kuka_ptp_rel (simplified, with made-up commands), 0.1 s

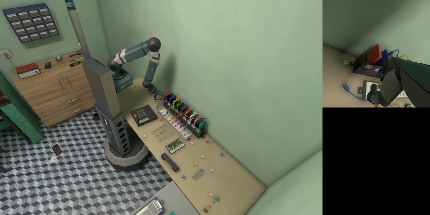R joints 47 56 141 -54 -7, 303 -247 129, -5 -5 -100, 75 -67 -1, 13, tips 18 27 106, 18 66 108, 6 43 74. Torso joints 806. Base. Camera -541 -1028 1249, 51 46 -73, 68 -73 1

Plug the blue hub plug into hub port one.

PTP_REL {A1 0.56, A2 4.68, A3 -1.95, A4 -2.95, A5 5.18}
GRIP(12.9)
